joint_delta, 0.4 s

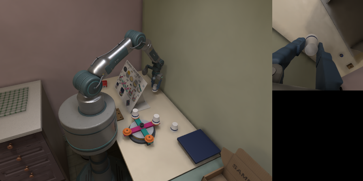R joints -37 63 77 10 41 -19, 531 414 98, -8 8 -99, -75 66 11, 38. Torso joints 337. Base. Camera 173 -822 1022, 13 78 -61, 99 -16 0

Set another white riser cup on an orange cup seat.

R503387549482577419497 B500500500
